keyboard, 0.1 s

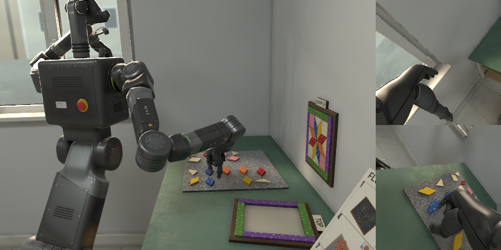R 85 453 1093, 1 100 -1, -42 1 91, 26, tips 15 18 125, 15 75 125, 6 44 74, -10 40 66, -22 39 59. L -429 48 1609, 0 100 0, -39 0 -92, 96, tips 15 12 123, 21 -106 124, 4 -106 125, -13 -107 122, -28 -104 102. Base. Camera 527, -1 23 97, 100 4 0

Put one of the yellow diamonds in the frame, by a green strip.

R> a17 f4 w13 q4
